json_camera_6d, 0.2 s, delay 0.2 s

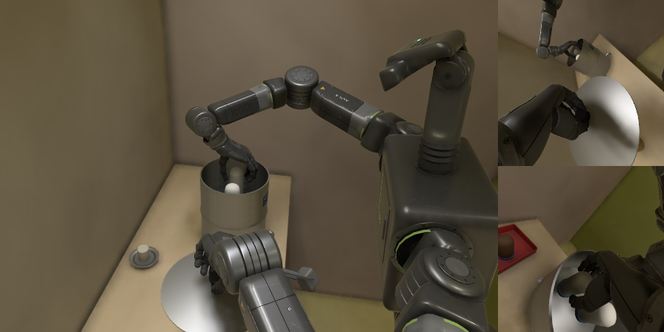R -37 29 1151, -4 84 54, 97 -9 22, 51, tips 15 13 124, 21 80 125, 4 80 125, -12 80 122, -27 82 109. L -56 207 691, -37 74 57, -2 61 -80, 18, tips 13 -32 124, 21 -64 125, 4 -66 125, -12 -60 122, -28 -63 110. Base. Camera 854, 4 -84 -54
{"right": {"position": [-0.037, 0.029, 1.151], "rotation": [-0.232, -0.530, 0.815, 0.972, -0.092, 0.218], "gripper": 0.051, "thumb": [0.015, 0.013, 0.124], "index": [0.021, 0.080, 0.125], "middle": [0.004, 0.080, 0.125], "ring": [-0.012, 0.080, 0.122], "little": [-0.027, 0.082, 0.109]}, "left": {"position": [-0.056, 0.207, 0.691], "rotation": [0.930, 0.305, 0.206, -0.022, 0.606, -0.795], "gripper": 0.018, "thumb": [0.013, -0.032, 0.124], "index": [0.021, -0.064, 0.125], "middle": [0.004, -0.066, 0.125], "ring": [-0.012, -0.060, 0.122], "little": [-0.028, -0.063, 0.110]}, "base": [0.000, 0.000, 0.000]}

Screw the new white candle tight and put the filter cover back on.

{"right": {"position": [-0.037, 0.029, 1.151], "rotation": [-0.251, -0.530, 0.810, 0.967, -0.100, 0.234], "gripper": 0.049, "thumb": [0.015, 0.016, 0.124], "index": [0.021, 0.078, 0.125], "middle": [0.004, 0.078, 0.125], "ring": [-0.012, 0.078, 0.122], "little": [-0.027, 0.079, 0.109]}, "left": {"position": [-0.056, 0.206, 0.691], "rotation": [0.930, 0.305, 0.206, -0.022, 0.606, -0.795], "gripper": 0.003, "thumb": [0.015, -0.043, 0.121], "index": [0.021, -0.054, 0.123], "middle": [0.005, -0.063, 0.123], "ring": [-0.012, -0.060, 0.122], "little": [-0.028, -0.063, 0.110]}, "base": [0.000, 0.000, 0.000]}
